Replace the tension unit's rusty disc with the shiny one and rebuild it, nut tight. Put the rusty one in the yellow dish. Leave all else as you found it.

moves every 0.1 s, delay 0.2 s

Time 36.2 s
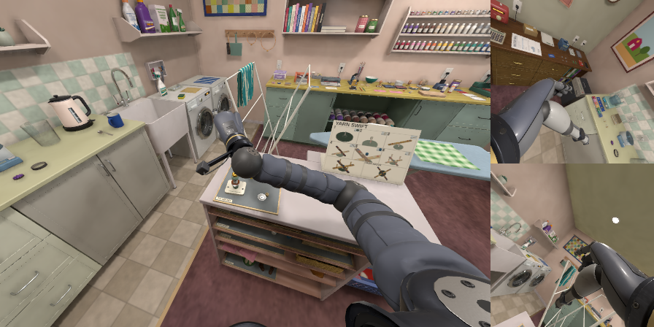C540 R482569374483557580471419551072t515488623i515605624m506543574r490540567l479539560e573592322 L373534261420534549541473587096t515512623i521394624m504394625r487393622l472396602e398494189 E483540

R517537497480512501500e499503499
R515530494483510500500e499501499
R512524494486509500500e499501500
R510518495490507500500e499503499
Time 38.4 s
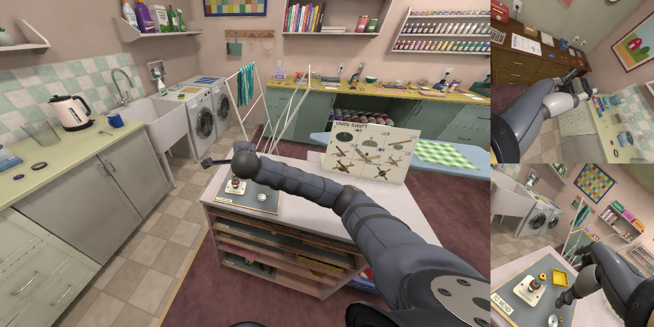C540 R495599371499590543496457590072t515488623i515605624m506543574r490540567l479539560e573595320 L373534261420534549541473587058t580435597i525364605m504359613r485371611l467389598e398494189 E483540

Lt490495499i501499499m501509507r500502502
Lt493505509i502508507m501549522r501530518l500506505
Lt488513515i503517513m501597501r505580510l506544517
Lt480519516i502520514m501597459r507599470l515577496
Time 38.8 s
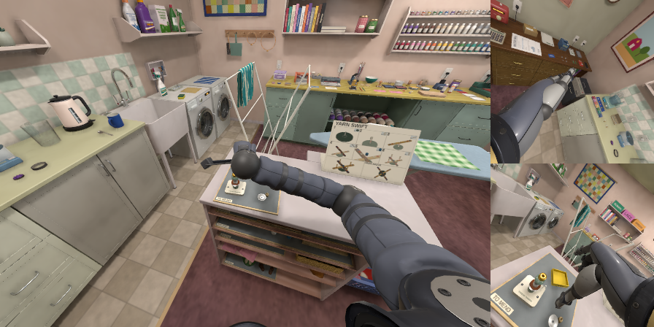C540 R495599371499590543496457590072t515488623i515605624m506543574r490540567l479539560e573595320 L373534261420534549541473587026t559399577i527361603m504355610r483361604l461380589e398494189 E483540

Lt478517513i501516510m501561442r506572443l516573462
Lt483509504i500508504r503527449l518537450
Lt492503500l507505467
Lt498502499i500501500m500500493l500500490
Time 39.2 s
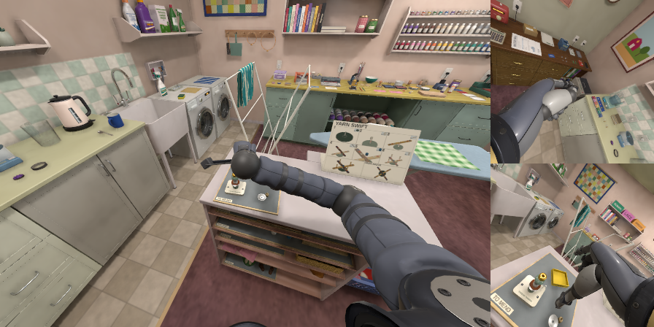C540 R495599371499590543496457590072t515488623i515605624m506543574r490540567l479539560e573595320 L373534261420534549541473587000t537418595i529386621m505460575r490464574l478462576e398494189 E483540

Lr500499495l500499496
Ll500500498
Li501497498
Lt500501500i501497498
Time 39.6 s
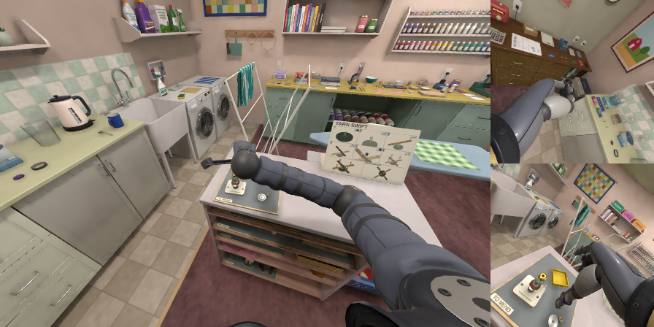C540 R495599371499590543496457590072t515488623i515605624m506543574r490540567l479539560e573595320 L373534261420534549541473587000t533421595i528392623m506460565r491463561l478463555e398494189 E483540

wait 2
L500502500500500499500
L499507500500500496500
L499515501501501491500e494506497
L499523502501501486500e491509496
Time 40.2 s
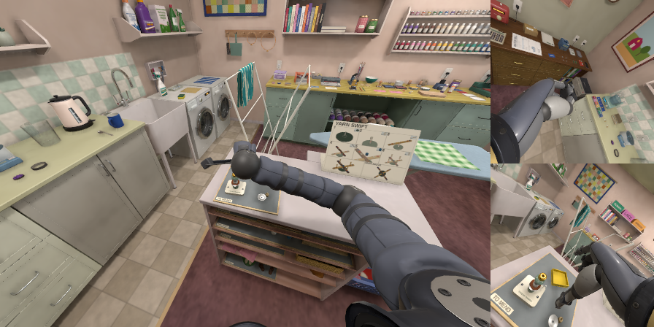C540 R495599371499590543496457590072t515488623i515605624m506543574r490540567l479539560e573595320 L373534261420535549541472587000t533422595i528393624m506460564r491463559l478463554e398494189 E483540

L501531504502502481500e488513495
L505538506503503475500e484517494
L510543508504503471500e481521494
L516546511505504467500e479525494
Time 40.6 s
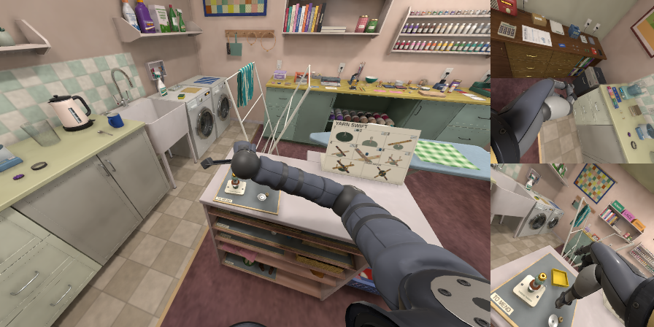C540 R495599371499591543496457590072t515488623i515605624m506543574r490540567l479539560e573595320 L373546263431551552535461585000t533422595i528393624m506460564r491463559l478463554e394498188 E483540

L525547515507504462500e477530495
L534544520510504458500e476534496
L542538525513504455500e475539498
L549529530515503453500e474544501
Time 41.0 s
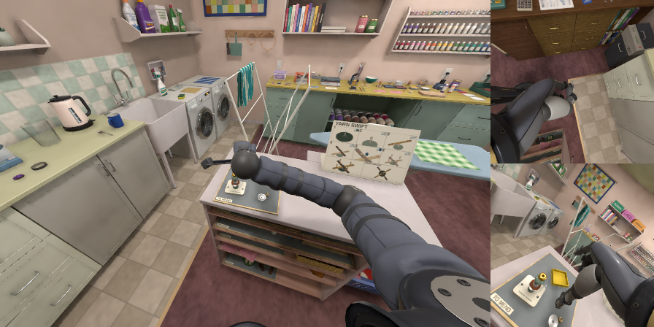C540 R495599371499591543496457590072t515488623i515605624m506543574r490540567l479539560e573595320 L383567269467573561513440579000t533422595i528393624m506460564r491463559l478463554e386509186 E483540

L554517535516501450500e475546505
L553503539517498448500e477549508
L549490543517495447500e479551513
L541480546516492446500
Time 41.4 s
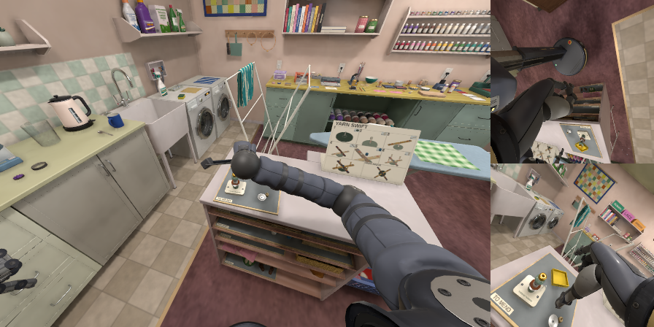C540 R495599371499590543496457590072t515488623i515605624m506543574r490540567l479539560e573595320 L407577283519561577466431563000t533422595i528393624m506460564r491463559l478463554e375526187 E483540

L529474549513488446500
L517474552509485447500
L507480555504482449500e492553531
L500491557498481452500e497551536
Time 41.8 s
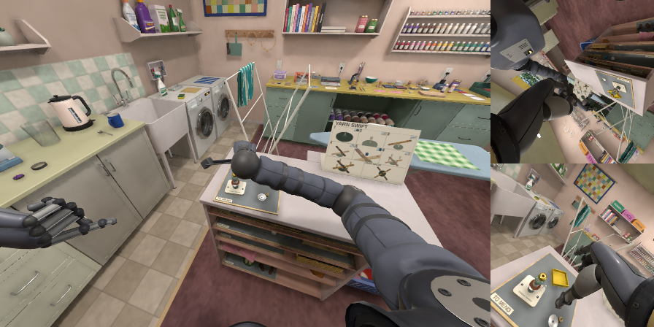C540 R495599371499590543496457590072t515488623i515605624m506543574r490540567l479539560e573595320 L423566304538518591415469542000t533422595i528393624m506460564r491463559l478463554e367549194 E483540

L499506558491481455500e501548540
L502523558484483459500e505546543
L511539555477486465500e509543544
L523552550472489470500e514539546
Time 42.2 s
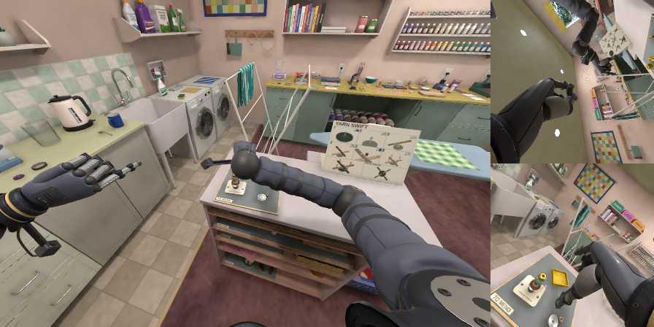C540 R495600371499590543496457590072t515488623i515605624m506543574r490540567l479539560e573595320 L422565328518505598408536515000t533422595i528393624m506460564r491463559l478463554e365571209 E483540

L533558541469491475500
L533554530468493482500
L524543520470493487500e514519529
L516533511473493491500e513517521
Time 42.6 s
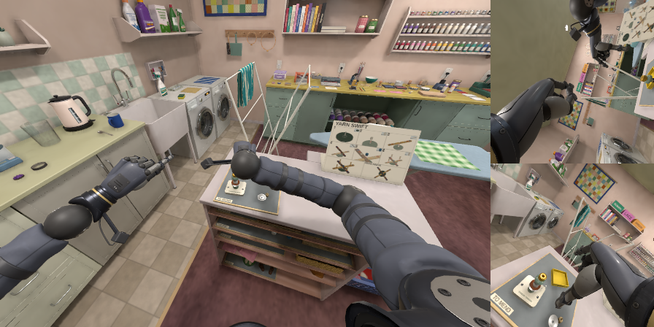C540 R495600371499590543496457590072t515488623i515605624m506543574r490540567l479539560e573595320 L432589348511540591431569478000t533422595i528393624m506460564r491463559l478463554e370588228 E483540

L515530503475496493500e512514517
L516526499476498494500e511511516
L519524496477499495500e511510516
L520521493479500496500e511508514
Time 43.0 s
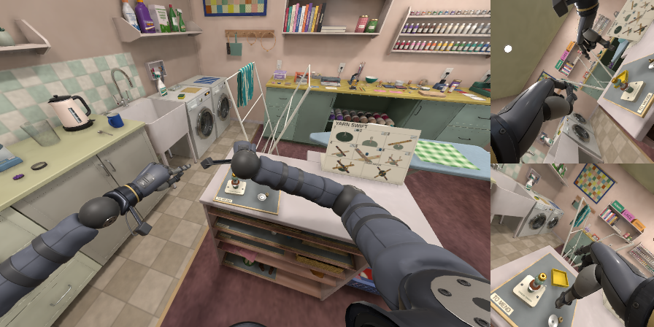C540 R495599371499590543496457590072t515488623i515605624m506543574r490540567l479539560e573595320 L440605351513571569443562447000t533422595i528393624m506460564r491463559l478463554e376595239 E483540

L519518490482501498500e510507512
L517515488484503498500e509506510
L515512489486503498500e507505509
L512509490488503499500e506504508
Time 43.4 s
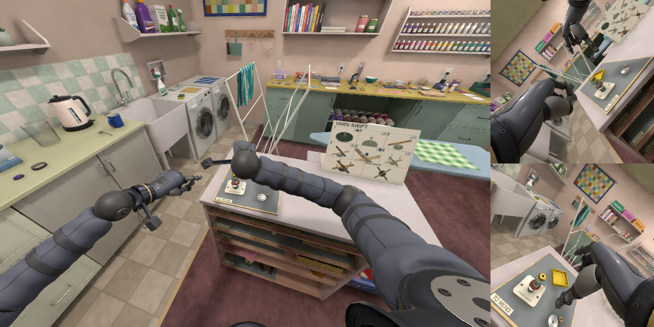C540 R495600371499591543496457590072t515488623i515605624m506543574r490540567l479539560e573595320 L449615347517588545445546431000t533422595i528393624m506460564r491463559l478463554e380599245 E483540

L510507491491502499500e505503506
L507504494494502499500e503502504
L505502496496501500500
hold
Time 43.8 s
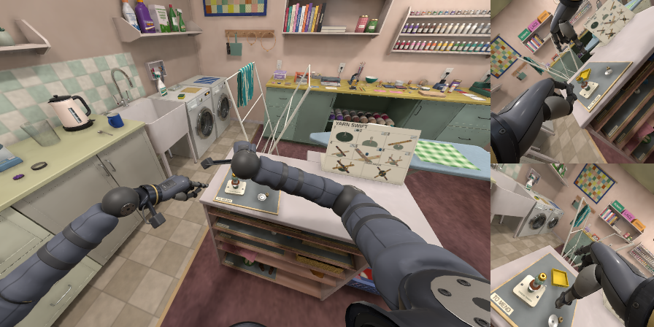C540 R495599371499591543496457590072t515488623i515605624m506543574r490540567l479539560e573595320 L454619342521593529443536426000t533422595i528393624m506460564r491463559l478463554e383601248 E483540

L501500499
hold
hold
hold
hold
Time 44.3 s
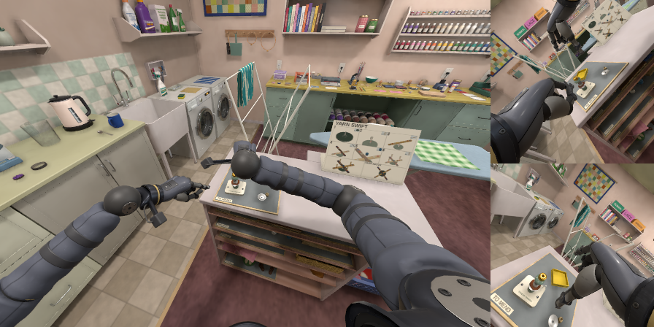C540 R495599371499590543496457590072t515488623i515605624m506543574r490540567l479539560e573595320 L455619341521594527442534426000t533422595i528393624m506460564r491463559l478463554e384601249 E483540

hold
hold
hold
hold
L500500500
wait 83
R499502502497504501500t500502501i500494502 L504508506
R497506506495508502500t500510502i500484502 L508517513
R495509510493511502500t500512501i500484501 L512527521
R495511512491513502500t500513501i500488500 L515534527
R494512512491514503500t500509500i500491499 L517537529
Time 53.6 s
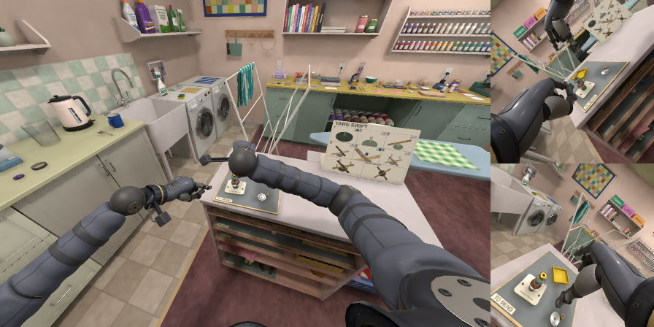C540 R495600372500592539502461592066t515490624i515599626m506543574r490540567l479539560e569596321 L456622344521594527442534426000t533422595i528393624m506460564r491463559l478463554e386602251 E483540

R494512512491515503500i500488500 L517536528
R495511512491515503500t500503498i500488500 L514529522
R495511512491514503500t500508499i500495500 L510520516
R494512511491514503500t500511500i500497500 L504510509
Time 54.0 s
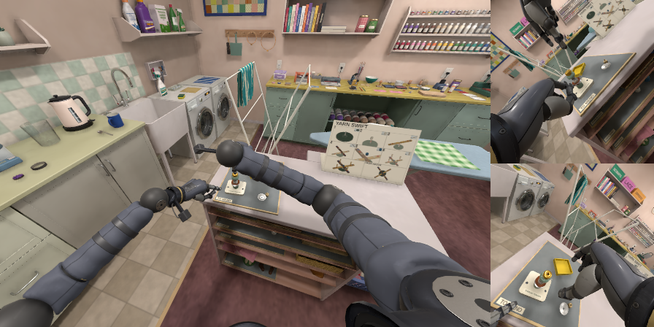C540 R493606376503597526523474594044t515504625i515582625m506543574r490540567l479539560e558596322 L463638356521594526442534426000t533422595i528393624m506460564r491463559l478463554e397608259 E483540

R494512511491515503500t500511500 L501503503500500499500
R495511511491515503500t500504500i500492499r500500499
R495512511491513503500t501520497i502477495m500500497r500500497l500500498
R496514509493510502500t500501500i500499500m499500500r500500499l501500500e483493501
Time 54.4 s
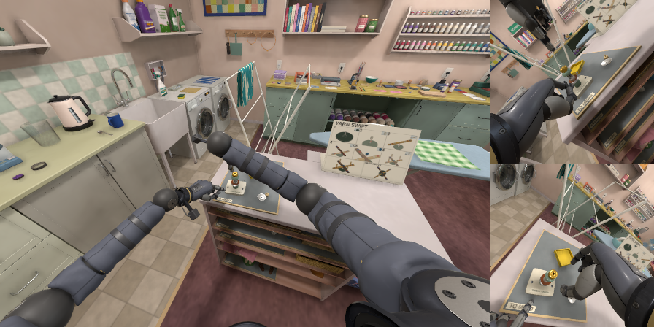C540 R490611381502599511544489589031t515514624i515576625m506543574r490540567l479539560e547595322 L466643360521594527442534426000t533422595i528393624m506460564r491463559l478463554e401609262 E483540

R498514506495507501500t500501500i500507501m500500501e489495500
R499509503498504501500t499494501r500500501l500500501
Ri499506501
Rt500499500
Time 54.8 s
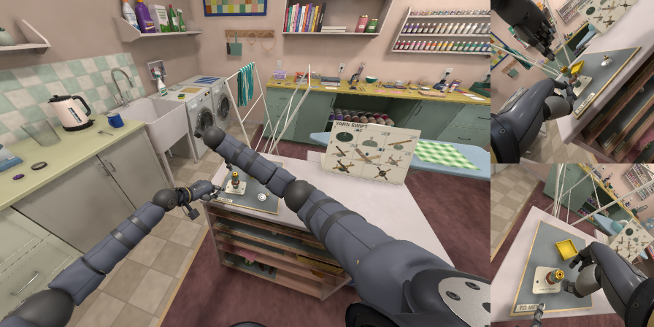C540 R489617385500600500558500582020t515521624i516569625m506543574r490540565l479539559e539593323 L466643360522594527443534426000t533422595i528393624m506460564r491463559l478463554e401609262 E483540

hold
R501501500 L501501501
R501504501 L504508505
R501508502 L509515511
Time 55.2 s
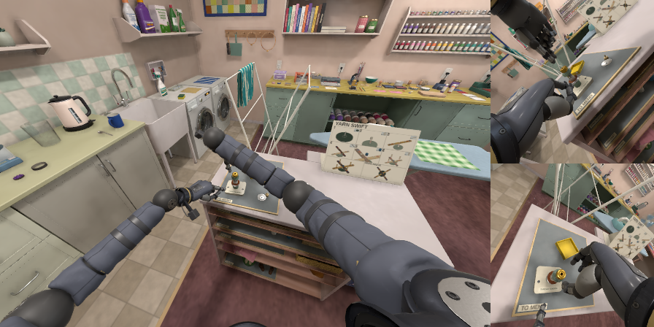C540 R488618385499600500559500581025t515519624i515575626m506543575r490540566l479539560e539593323 L466643360522594527443534426000t533422595i528393624m506460564r491463559l478463554e401609262 E483540

R501511503 L513523517
R501511503 L514526519
R501511503 L509523513
R501511502 L503515504
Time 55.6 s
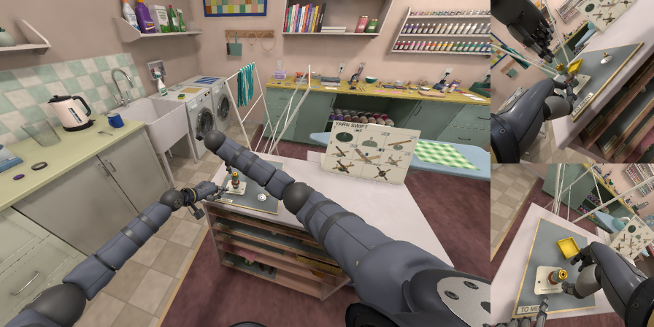C540 R489621386499600500559500581026t515519624i515575626m506543575r490540566l479539560e539594322 L469650365522594527443534426000t533422595i528393624m506460564r491463559l478463554e406611265 E483540

R500511500 L500510499
R499511499t500504500i500495499 L499508498i500497498
R500511500t500505500i500494499m500500499 L499510499500500501500i500498498
R501511501t500503500i500496500m499500500 L499512500i501499498
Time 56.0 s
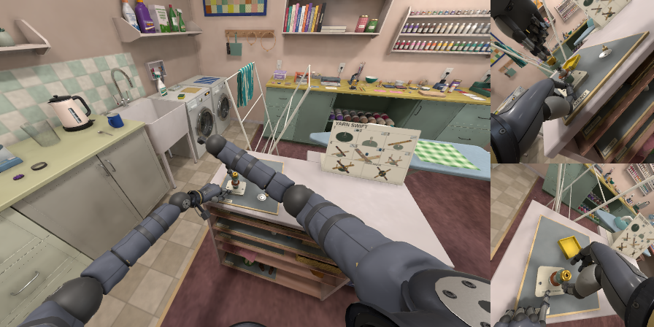C540 R489626387499600500559500581026t515519624i515575626m506543575r490540566l479539560e539596321 L472657368522594527443535426000t533422595i528392623m506460564r491463559l478463554e411612268 E483540

Rt500509500i500490500m500501500 L499513499i501499498
R500503501t500511500i501489500m500500501 L499515499i501500498
Ri500492500 Li500501498
R500502502t501504498i501495498m500500499l500500499 Li500503498
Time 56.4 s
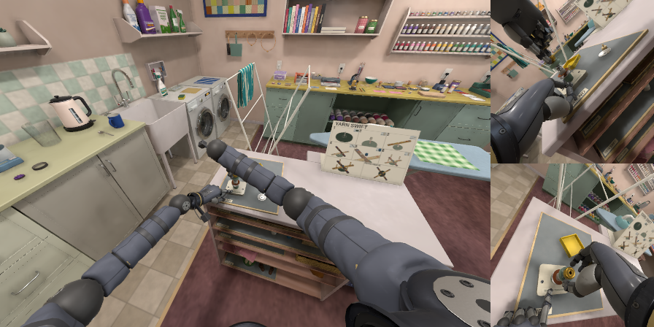C540 R489630387499600500559500581018t515524624i515569625m506543574r490540566l479539560e539598321 L471658369523593529443537427000t533422595i529387621m506460564r491463559l478463554e412613268 E483540

Rt501511496i502487495m500500497r500500497l500500497 Li500503499
Rt502518494i503481493l501500497 Li500506501
Ri503483494m500500497 Li500507503
Rt502519494i503483494m500500497r500500497l501501498 Li500508504
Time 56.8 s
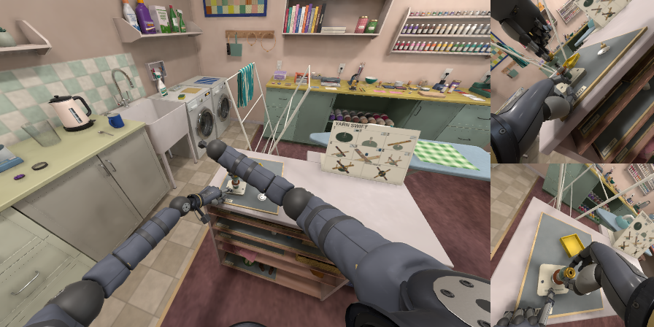C540 R489630387499600500559500581011t515528624i515564625m506544573r490540565l478539559e539598321 L471660368523593529443537427000t533422595i529382616m506460564r491463559l478463554e412613267 E483540

Rt502519494m500500497l501501498 Li500509505
Rm500500497r500500497l500500498 Li500510505
R500501502m500500497r500500497l500500498 Li500511505
R500501503 Li500511505
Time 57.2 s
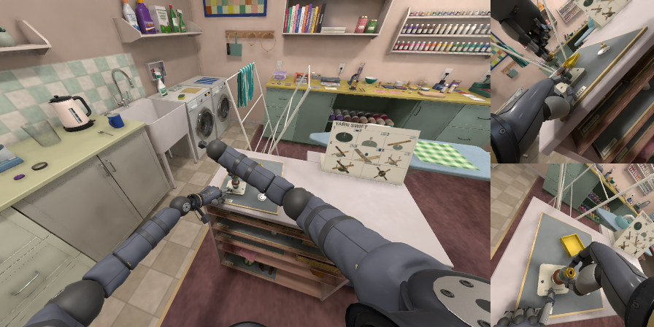C540 R489630387499600500559500581010t515528624i516563625m506544569r491540561l479540555e539598321 L471660368523593529443537427000t533422595i529383616m506460564r491463559l478463554e412613267 E483540

Rm500500497r499501497l500501498 Li499511506
Li499512506
Rm500500497l500501498
Li500512505
R501501502500496500500m500501498r500501499l500501499 Li500512505
